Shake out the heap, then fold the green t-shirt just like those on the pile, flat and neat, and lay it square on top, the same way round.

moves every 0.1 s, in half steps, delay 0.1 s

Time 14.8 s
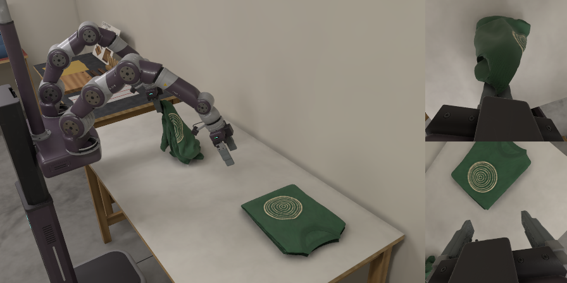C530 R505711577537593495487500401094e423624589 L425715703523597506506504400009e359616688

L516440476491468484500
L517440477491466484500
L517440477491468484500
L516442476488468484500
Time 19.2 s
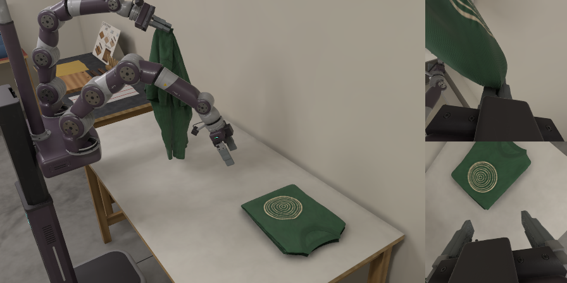C530 R505711577537593495487500401094e423624589 L450612670588547496541428556008e331598676

hold
hold
hold
hold
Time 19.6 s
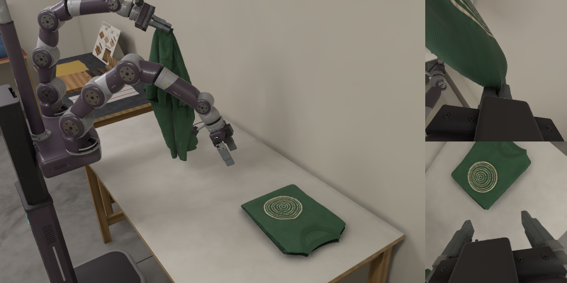C530 R505711577537593495487500401094e423624589 L450612670588547496541428556008e331598676

hold
hold
hold
hold
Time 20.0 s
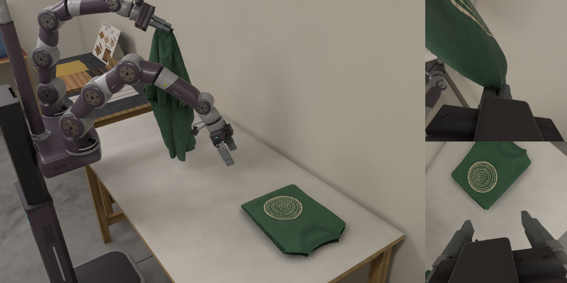C530 R505711577537593495487500401094e423624589 L450612670588547496541428556008e331598676

hold
hold
hold
hold
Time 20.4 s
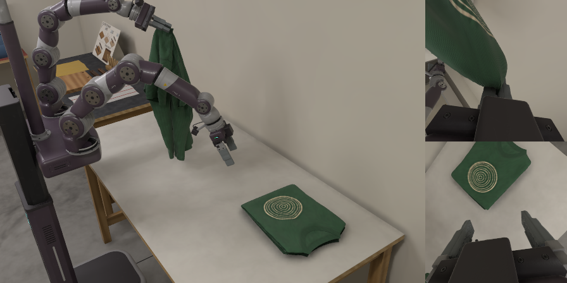C530 R505711577537593495487500401094e423624589 L450612670588547496541428556008e331598676

hold
hold
hold
hold
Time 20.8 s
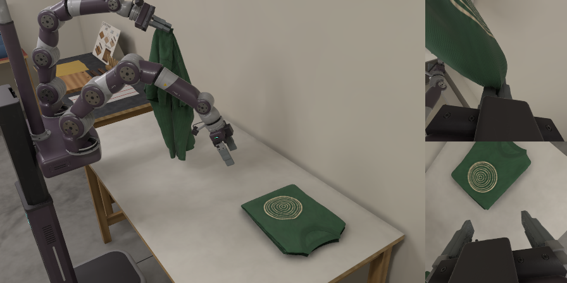C530 R505711577537593495487500401094e423624589 L450612670588547496541428556008e331598676

hold
hold
hold
hold
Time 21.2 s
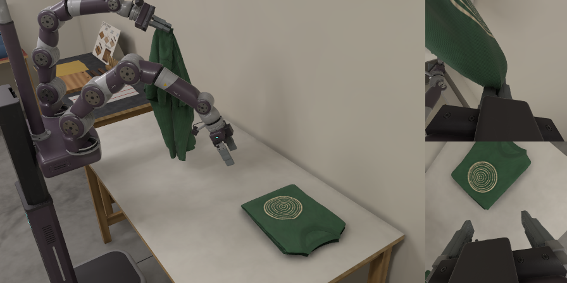C530 R505711577537593495487500401094e423624589 L450612670588547496541428556008e331598676

hold
hold
hold
hold
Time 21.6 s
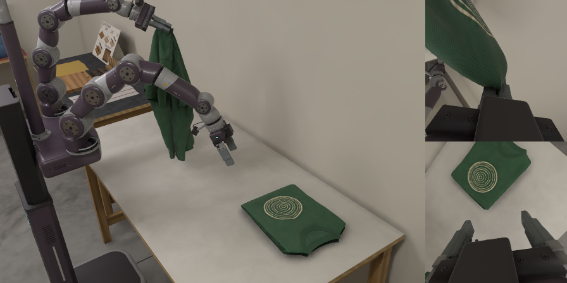C530 R505711577537593495487500401094e423624589 L450612670588547496541428556008e331598676

hold
hold
hold
hold
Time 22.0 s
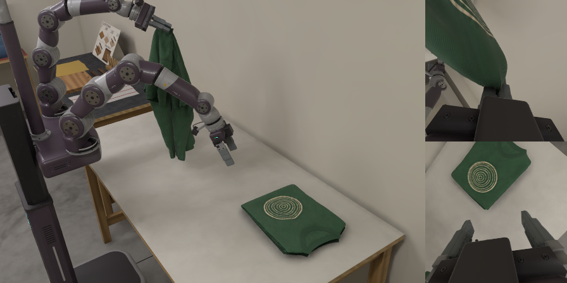C530 R505711577537593495487500401094e423624589 L450612670588547496541428556008e331598676

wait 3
L499488496
L518440469
L535396443
L526422456
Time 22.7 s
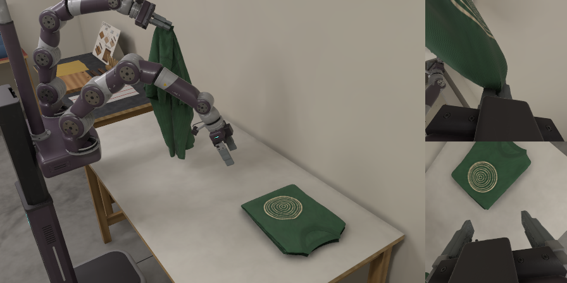C530 R505710577538593495487500401094e423624589 L452604666588548496541428556008e340600673

L505480488500500497500
L475548532
L449600566
L441620575
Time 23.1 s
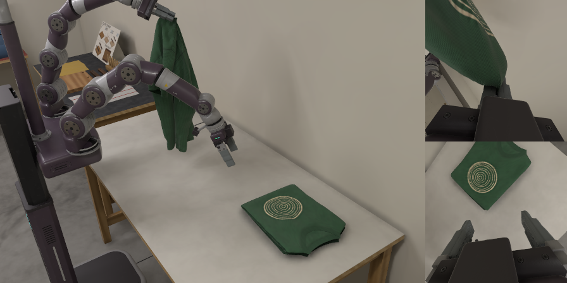C530 R505711577537593495487500401094e422624589 L451609668589546496540427556008e332598675

L461582550
L491528514
L522456470
L540396439
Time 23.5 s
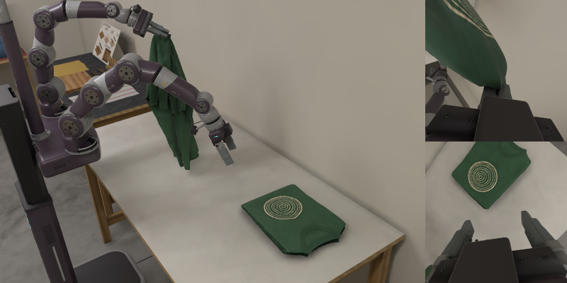C530 R505711577537593495487500401094e423624589 L449616672588547496541428556008e329598676

L543370428
L526406451
L504464483
L480534526
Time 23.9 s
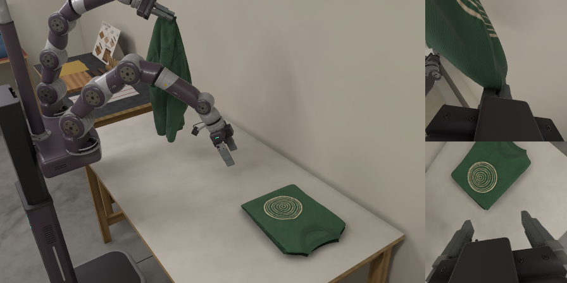C530 R505711577537593495487500401094e423624589 L455598662588548497541428556008e342601672

L456594559
L444624576
L456594557
hold
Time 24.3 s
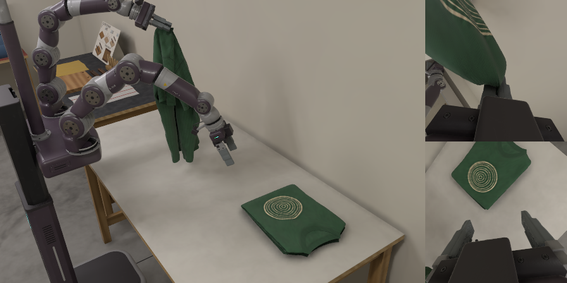C530 R505710578537593495487500401094e422624589 L447617674589546496540428556008e327597676

L513468478
L537404442
L545370426
L531398444
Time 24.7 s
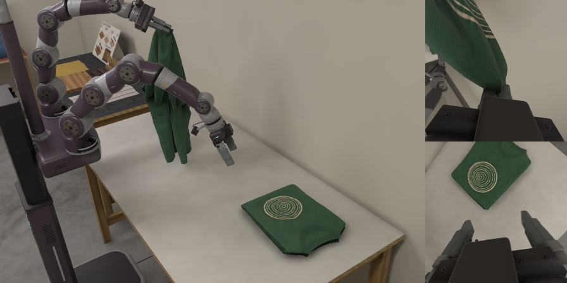C530 R505711577537593495487500401094e423624589 L452607667588548497541428556008e338600674

L510454478
L485522519
L459586557
L455590555
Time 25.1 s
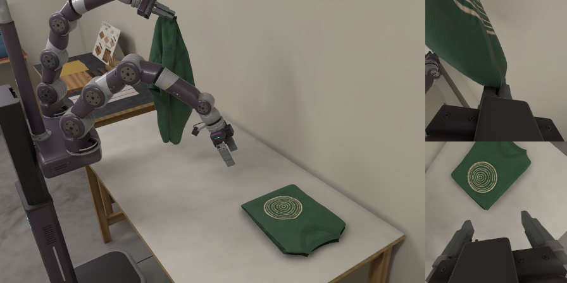C530 R505711577537593495487500401094e422624589 L452606667589546496540428556008e334599675

L474544528
L494510505
hold
hold
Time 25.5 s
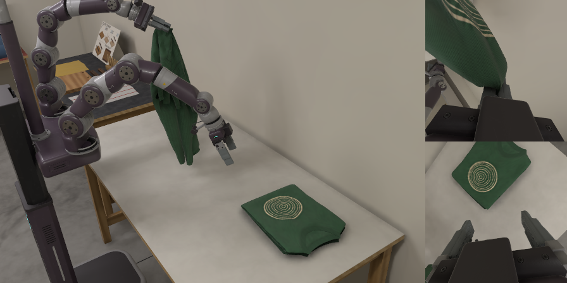C530 R505711577537593495487500401094e423624589 L450613671588547496541428556008e331598676

hold
hold
hold
hold
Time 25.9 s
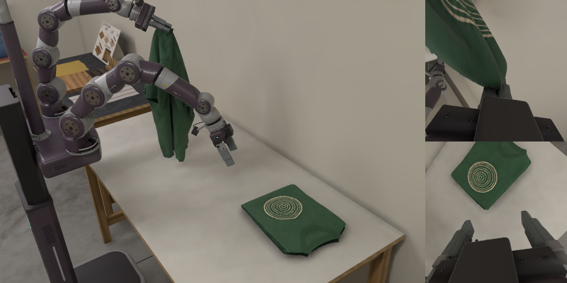C530 R505711577537593495487500401094e422624589 L449612671588547496541428556008e330598676

hold
hold
hold
hold
